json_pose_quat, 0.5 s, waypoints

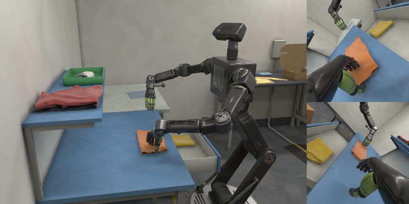R 478 -307 914, 15 16 -98, 2 99 17, 67, tips 15 6 124, 21 88 125, 4 88 125, -13 88 122, -27 89 109. L 525 180 848, 17 -12 -98, 2 99 -12, 59, tips 15 -10 124, 21 -84 125, 4 -84 125, -12 -85 122, -28 -86 110. Base. Camera 725 1529 1574, -13 -94 -31, -99 15 -1
{"right": {"position": [0.478, -0.307, 0.914], "rotation": [0.072, 0.016, 0.994, 0.084], "gripper": 0.067, "thumb": [0.015, 0.006, 0.124], "index": [0.021, 0.088, 0.125], "middle": [0.004, 0.088, 0.125], "ring": [-0.013, 0.088, 0.122], "little": [-0.027, 0.089, 0.109]}, "left": {"position": [0.525, 0.180, 0.848], "rotation": [0.083, 0.006, 0.995, -0.060], "gripper": 0.059, "thumb": [0.015, -0.010, 0.124], "index": [0.021, -0.084, 0.125], "middle": [0.004, -0.084, 0.125], "ring": [-0.012, -0.085, 0.122], "little": [-0.028, -0.086, 0.110]}, "base": [0.000, 0.000, 0.000]}

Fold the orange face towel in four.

{"right": {"position": [0.478, -0.308, 0.914], "index": [0.021, 0.087, 0.125], "ring": [-0.013, 0.089, 0.122], "little": [-0.028, 0.091, 0.109]}, "left": {"position": [0.525, 0.181, 0.837], "rotation": [0.084, 0.006, 0.995, -0.060], "gripper": 0.058}}
